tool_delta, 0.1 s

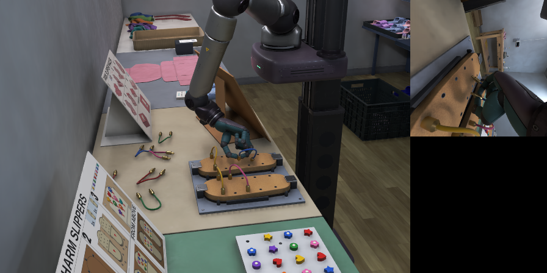R 81 631 1195, 9 74 -66, 99 0 13, 0, tips 19 35 106, 19 56 108, 6 45 62, -10 44 56, -22 42 51. Base. Camera 689, -2 42 91, 100 4 0

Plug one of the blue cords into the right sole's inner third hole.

R497498504501500500499t502517490i504485490m500499501r500500500l501499501 B500500500
